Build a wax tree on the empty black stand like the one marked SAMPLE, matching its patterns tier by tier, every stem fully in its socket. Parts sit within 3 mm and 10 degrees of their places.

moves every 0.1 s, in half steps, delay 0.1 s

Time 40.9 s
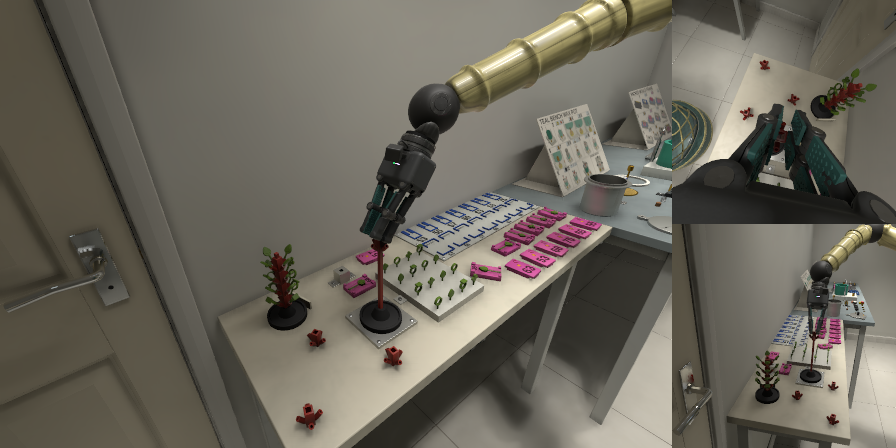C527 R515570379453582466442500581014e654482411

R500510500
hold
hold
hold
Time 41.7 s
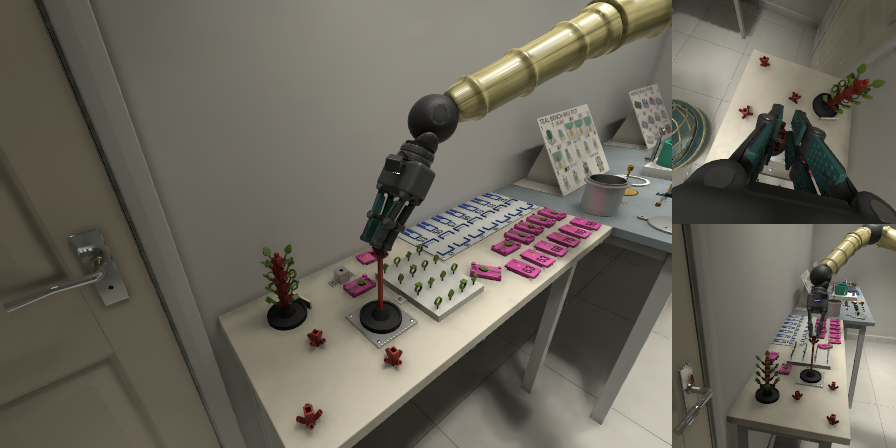C527 R515575379453582466442500581014e653484411

R500566500e486532505
R502574499e485538506
R502572499e484536504
R499568498e482534503
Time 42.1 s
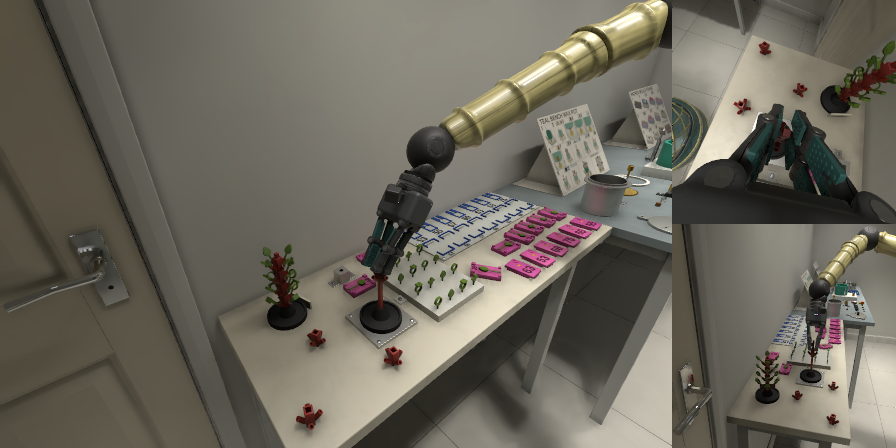C527 R515591379453582466442500581014e649494413

R499558498e485534503
R500550500
R503538500
R502526499
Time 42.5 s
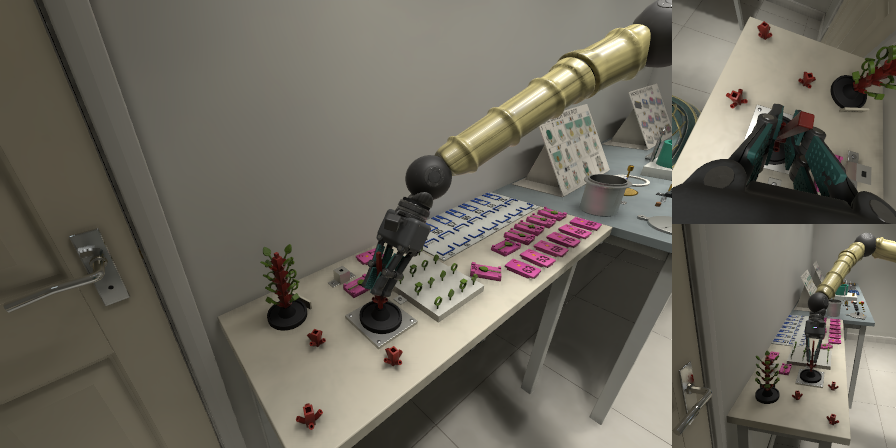C527 R515602379453582466442500581014e647499413

R499512498
R499504498500500500516
R500502500
hold
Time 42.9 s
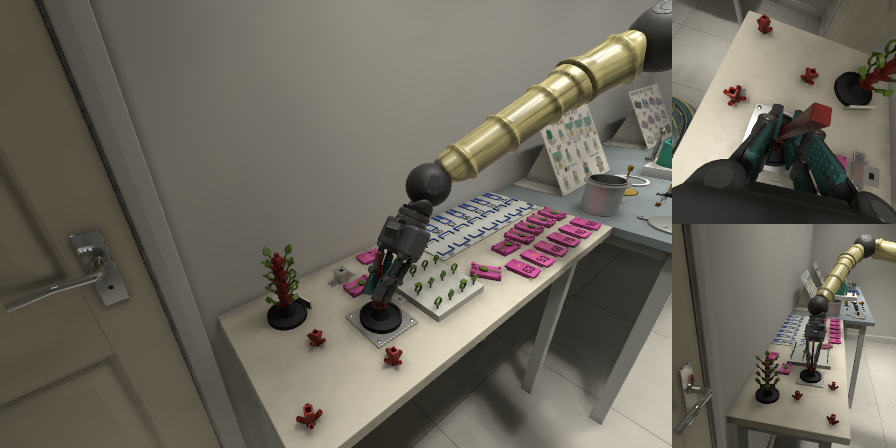C527 R515605379453582466442500581018e646501413

hold
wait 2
R502498499
R503496500
R505490504
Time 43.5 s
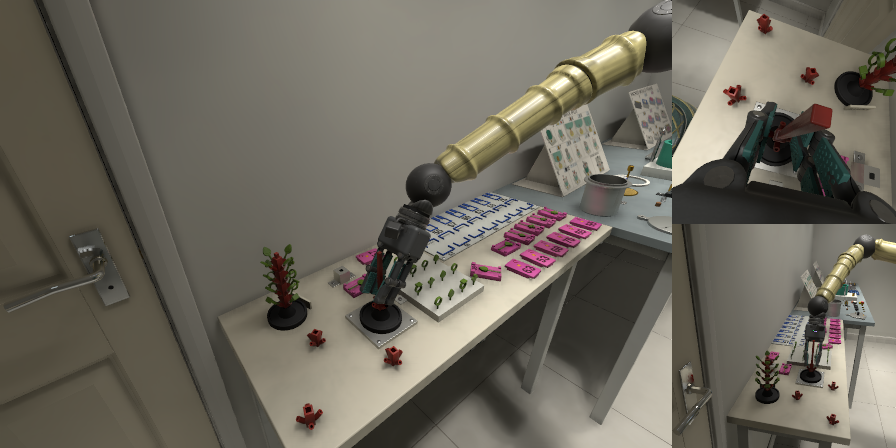C527 R515605379453582466442500581030e647501413

R509482506
R514474510
R518468514
R522470521500492497500
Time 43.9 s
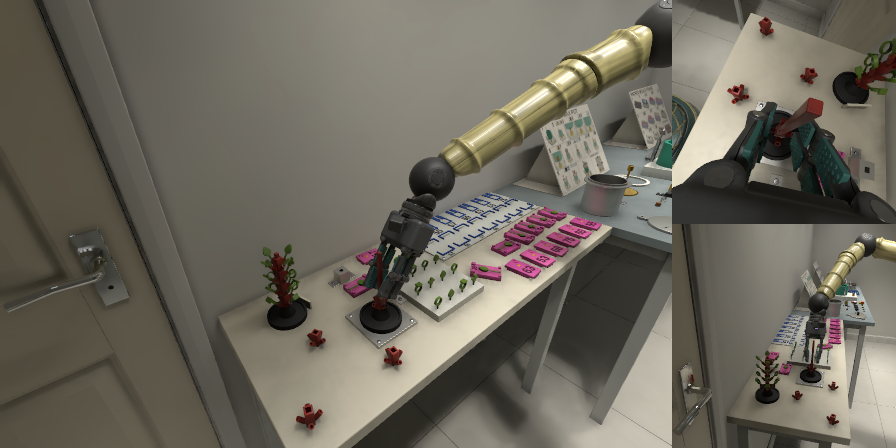C527 R517601380453582466442500581030e650499414

R527476525502478496500
R528484529505450494500
R529490531509424491500e492552506
R534494527513410491500e472544498
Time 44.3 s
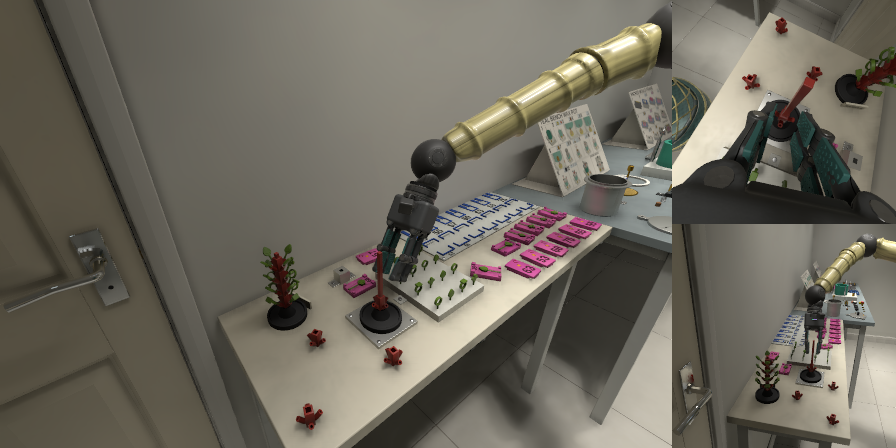C527 R523596385462584460427500569030e655502416

R540496521515404494500e457526491
R544500513516402496500e456508487
R545508507516402498500e458502486
R541518502516404501500e463500487
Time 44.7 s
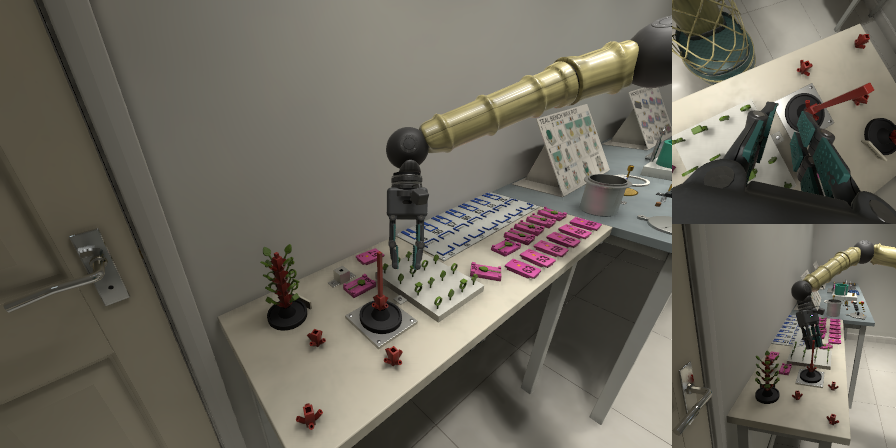C527 R532595390496590456400499506030e648508415

R536528502514414502500e469496488
R524534500511440502500e480502492
R515538497506466501500e488512497
R506534498503486500500e492514499
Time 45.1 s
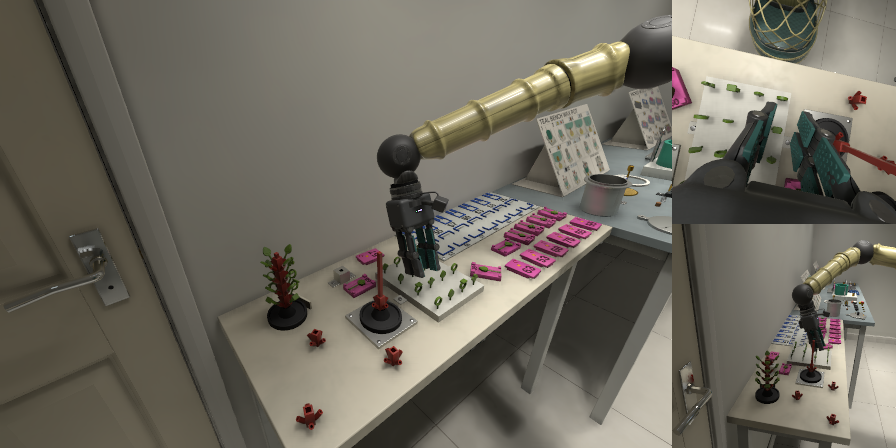C527 R540600391518594470414500448030e643508413

R502526499e494510499
R499512498e497506500
R500504500
R500502500
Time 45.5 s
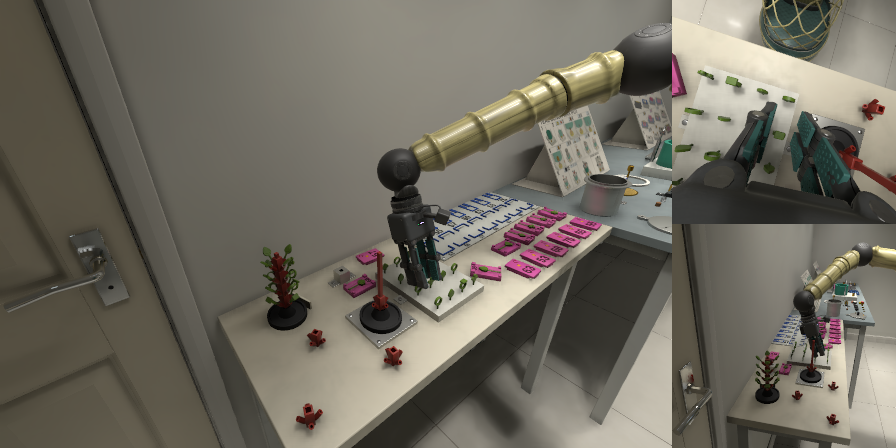C527 R540606391520594472418500443030e641511413

hold
hold
hold
hold
R500508500
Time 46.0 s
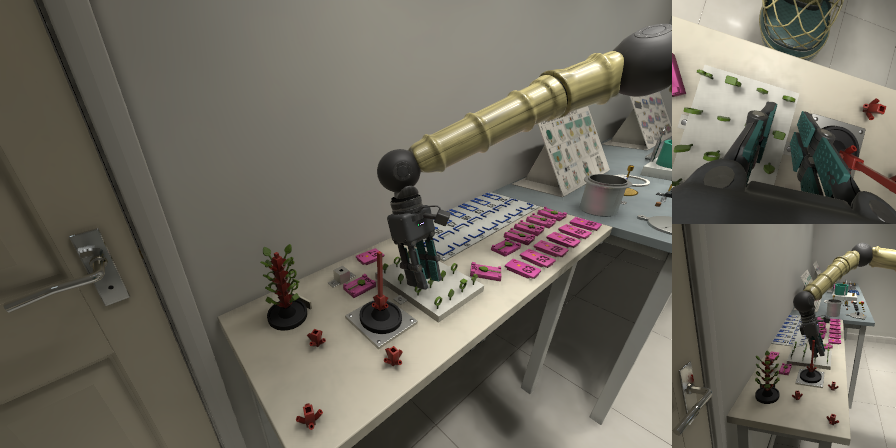C527 R540606391519594472418500443030e641511413

R500518500
R500524500
R498526501
R500520500
